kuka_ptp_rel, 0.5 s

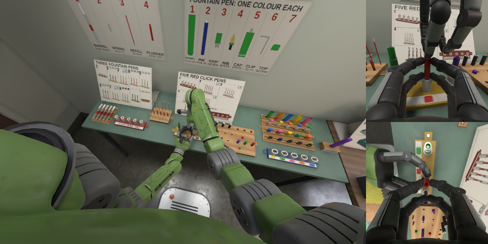R joints -29 23 17 61 136 125 161, 526 52 100, 0 0 -100, 100 7 0, 8, tips 19 -13 146, 18 11 146, -18 7 144, -18 -6 144. L joints -25 -10 -2 70 20 41 54, 518 72 54, 99 -15 -2, -15 -99 0, 9, tips 19 13 146, 18 -12 146, -18 -12 146, -18 13 146. Torso joints 803. Base. Camera 99 16 837, 51 11 -86, 22 -98 0

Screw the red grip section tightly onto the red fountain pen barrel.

R: PTP_REL {A1 0.04, A2 1.77, A3 1.14, A4 -4.79, A5 1.62, A6 -2.76, A7 -31.49}
R: GRIP(15.0)
R: SET_thumb({thumb_x 0.0, thumb_y -2.8, thumb_z 0.2})
R: SET_index({index_x 0.0, index_y 4.0, index_z 0.4})
R: SET_middle({middle_x 0.0, middle_y 5.4, middle_z 1.3})
R: SET_ring({ring_x 0.0, ring_y -6.5, ring_z 1.3})
L: GRIP(0.0)
